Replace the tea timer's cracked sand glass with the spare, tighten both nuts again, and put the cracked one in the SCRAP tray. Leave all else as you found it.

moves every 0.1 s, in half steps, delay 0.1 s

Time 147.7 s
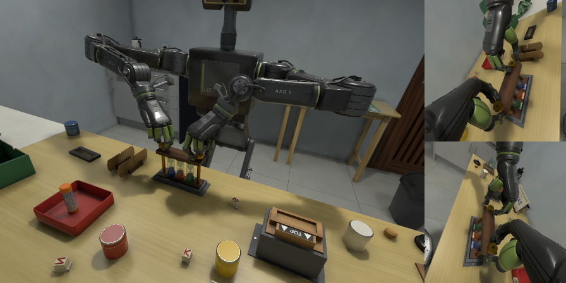C527 R466580396500600500576500435029t515525625i524568625m507569625r490540563l479539559e394525463 L497580383500600500584500555029t515476624i524431625m506431625r490459563l478460558e593531386

R499498504500414500500r500500502e517572461 L500500500500414498500r500500502
R500498502500400500500t500502499i500499500m500499500 L500498500498400498500t500498500i500502500m500501500r500500502l501501502
R502500500498392500500r500500501 L500498500498394498500t501495499r500500501l500501501
R502500500498392500500t500501500e557512424 L502498500498392498500t500499500e390472491
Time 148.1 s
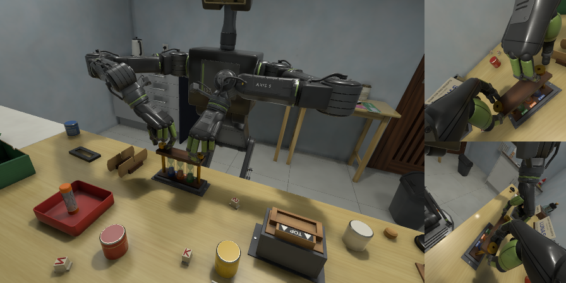C527 R465580396500600501599500486028t515525625i523568625m507568625r490540565l479539560e398535456 L497580383499600500541500591029t515475624i524431625m506431625r490459565l479460559e582530383

R500500500500424500500 L502500500498424498500e420460499
R500498502500468500500 L502496502498468498500
hold
L502498502t501499500
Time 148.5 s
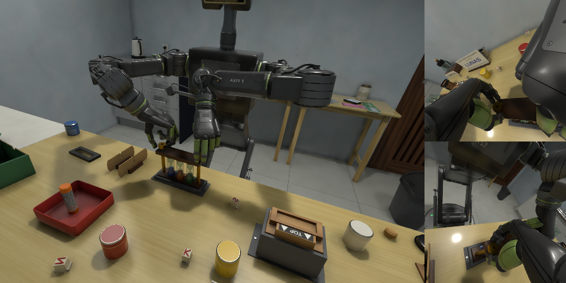C527 R465581395501600500592499539027t515526625i523567625m506568625r490540566l479539560e406537445 L496580383499600499489500599027t515475624i524433625m506432625r490459566l478461559e566525382

hold
hold
R500498498 Lt500498500
L502500500
